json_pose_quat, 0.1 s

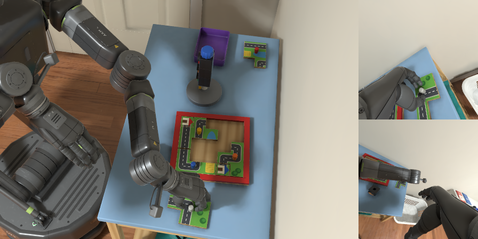R 402 -124 283, 0 0 -100, 100 0 0, 96, tips 15 -12 123, 21 106 124, 4 106 125, -13 107 122, -28 104 102. L 664 -30 39, 0 0 -100, -87 -50 0, 26, tips 15 -27 124, 24 -67 126, 6 -69 125, -10 -41 65, -21 -39 59. Base. Camera 868 -474 1162, -27 50 -82, 88 48 1
{"right": {"position": [0.402, -0.124, 0.283], "rotation": [0.001, -0.707, -0.707, -0.001], "gripper": 0.096, "thumb": [0.015, -0.012, 0.123], "index": [0.021, 0.106, 0.124], "middle": [0.004, 0.106, 0.125], "ring": [-0.013, 0.107, 0.122], "little": [-0.028, 0.104, 0.102]}, "left": {"position": [0.664, -0.030, 0.039], "rotation": [0.001, -0.866, 0.500, 0.001], "gripper": 0.026, "thumb": [0.015, -0.027, 0.124], "index": [0.024, -0.067, 0.126], "middle": [0.006, -0.069, 0.125], "ring": [-0.010, -0.041, 0.065], "little": [-0.021, -0.039, 0.059]}, "base": [0.000, 0.000, 0.000]}

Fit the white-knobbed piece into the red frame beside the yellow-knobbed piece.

{"left": {"position": [0.665, -0.030, 0.031], "gripper": 0.017, "thumb": [0.015, -0.031, 0.124], "index": [0.024, -0.061, 0.126], "middle": [0.006, -0.064, 0.125], "ring": [-0.010, -0.040, 0.066]}}
